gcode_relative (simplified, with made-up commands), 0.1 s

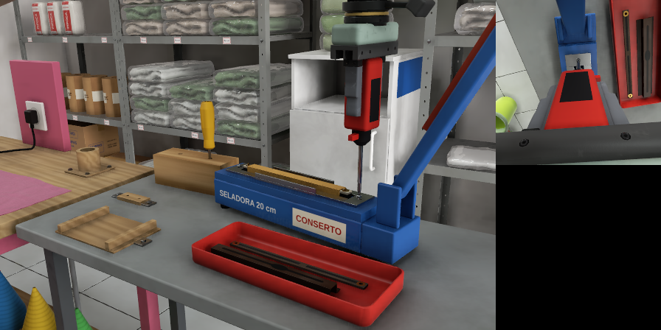R 517 -519 1033, 0 0 -100, -91 41 0, 42. Base. Camera -240 -616 1169, 89 34 -29, 35 -94 -3

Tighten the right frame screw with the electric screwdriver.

G91 G1 X0.0 Y0.0 Z0.0 A0.0 B0.0 C0.0 S31.8
